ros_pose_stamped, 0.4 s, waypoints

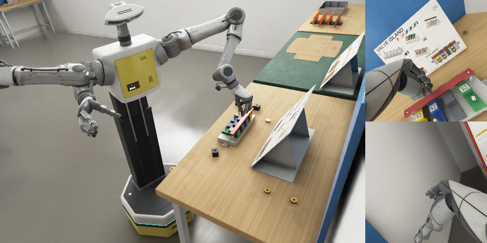R 529 -324 434, 85 42 -31, 48 -86 17, 104, tips 9 -10 133, 25 112 135, 7 113 135, -11 113 131. L 509 371 127, 1 0 -100, -94 -34 -1, 0, tips 18 -47 133, 26 -56 135, 6 -51 133, -11 -45 64. Base. Camera 1334 -508 935, -70 43 -57, 58 81 -11
right_pose: {position: {x: 0.5291, y: -0.3237, z: 0.4342}, orientation: {x: -0.767, y: -0.253, z: -0.583, w: 0.080}}
right_gripper: {position: 0.1037}
right_thumb: {thumb_x: 0.0088, thumb_y: -0.0100, thumb_z: 0.1331}
right_index: {index_x: 0.0249, index_y: 0.1122, index_z: 0.1349}
right_middle: {middle_x: 0.0065, middle_y: 0.1127, middle_z: 0.1353}
right_ring: {ring_x: -0.0114, ring_y: 0.1131, ring_z: 0.1313}
left_pose: {position: {x: 0.5094, y: 0.3705, z: 0.1266}, orientation: {x: -0.819, y: 0.574, z: -0.001, w: 0.003}}
left_gripper: {position: 0.0000}
left_thumb: {thumb_x: 0.0181, thumb_y: -0.0474, thumb_z: 0.1332}
left_index: {index_x: 0.0263, index_y: -0.0557, index_z: 0.1354}
left_middle: {middle_x: 0.0061, middle_y: -0.0512, middle_z: 0.1330}
left_ring: {ring_x: -0.0111, ring_y: -0.0454, ring_z: 0.0637}
base: {forward: 0.0000, left: 0.0000, turn_left: 0.000}

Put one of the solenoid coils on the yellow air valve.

right_pose: {position: {x: 0.5297, y: -0.3243, z: 0.4338}, orientation: {x: -0.767, y: -0.253, z: -0.583, w: 0.080}}
left_pose: {position: {x: 0.5291, y: 0.4309, z: 0.1421}, orientation: {x: -0.799, y: 0.599, z: 0.041, w: 0.029}}
left_gripper: {position: 0.0460}
left_thumb: {thumb_x: 0.0131, thumb_y: -0.0189, thumb_z: 0.1335}
left_index: {index_x: 0.0259, index_y: -0.0822, index_z: 0.1351}
left_middle: {middle_x: 0.0063, middle_y: -0.0823, middle_z: 0.1350}
left_ring: {ring_x: -0.0111, ring_y: -0.0434, ring_z: 0.0707}
base: {forward: -0.0001, left: 0.0000, turn_left: 0.000}
